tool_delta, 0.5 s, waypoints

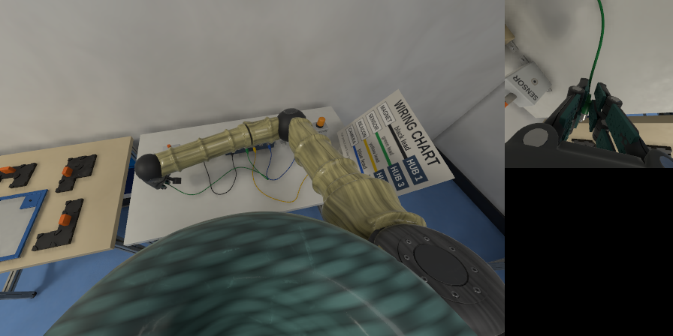R -381 689 377, -29 91 28, -46 13 -88, 12. Base. Head -14 57. Camera 798, 0 84 55, 100 0 0

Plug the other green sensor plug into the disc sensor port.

R453411498513485575488 B501500500
